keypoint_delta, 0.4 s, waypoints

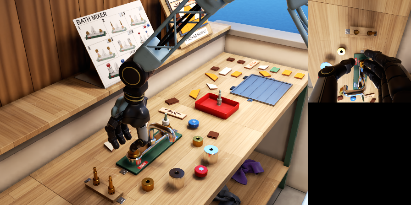R -95 651 895, -16 98 12, -79 -20 59, 23, tips 0 -24 176, 30 22 178, 0 22 178, -30 22 178. Camera 820, -1 49 87, 100 2 0

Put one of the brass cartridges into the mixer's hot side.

R452546435502500497495498502t500500501i500500500m500501500r500500500
